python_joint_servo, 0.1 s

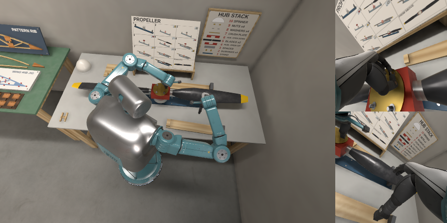R joints 76 69 -38 126 79 -89 35, 450 -289 294, 0 0 -100, 97 26 0, 96, tips 15 -22 118, 21 115 118, 4 117 120. L joints 113 4 -109 88 80 -100 137, 514 52 168, 0 0 -100, -56 -83 0, 1, tips 18 -35 106, 19 -58 107, 6 -44 69. Torso joints 276. Base. Camera -155 -367 1199, 42 23 -88, 55 -84 4
right.servo_j([1.327, 1.208, -0.669, 2.201, 1.375, -1.561, 0.618])
right.gripper.move(0.096)
right.move_thumb(0.015, -0.022, 0.118)
right.move_index(0.021, 0.115, 0.118)
right.move_middle(0.004, 0.117, 0.120)
left.servo_j([1.968, 0.062, -1.908, 1.541, 1.398, -1.748, 2.398])
left.gripper.move(0.001)
left.move_thumb(0.018, -0.035, 0.106)
left.move_index(0.019, -0.058, 0.107)
left.move_middle(0.006, -0.044, 0.069)
torso.move(0.276)
base.move(0.000, 0.000, 0.000)

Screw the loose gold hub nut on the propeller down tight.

right.servo_j([1.331, 1.207, -0.668, 2.199, 1.377, -1.564, 0.617])
right.move_thumb(0.015, -0.023, 0.118)
left.servo_j([2.006, 0.194, -1.922, 1.752, 1.235, -1.554, 2.106])
left.move_thumb(0.019, -0.042, 0.102)
left.move_index(0.020, -0.049, 0.103)
left.move_middle(0.006, -0.044, 0.067)
torso.move(0.275)
